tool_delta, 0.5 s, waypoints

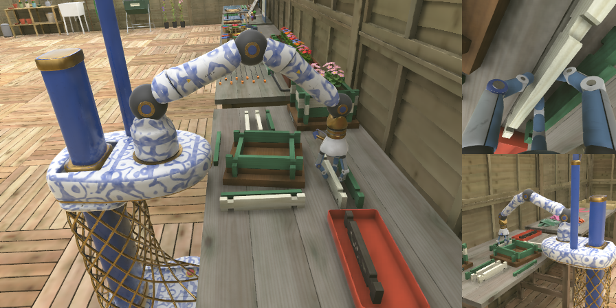R 314 629 935, 0 100 -1, 100 0 -1, 39, tips 0 -17 148, 28 16 147, -28 17 147. Base. Camera 661, -3 49 87, 100 5 0

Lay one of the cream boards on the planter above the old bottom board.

R500500500500500500475t500518494i491492498m509491499 B500500500
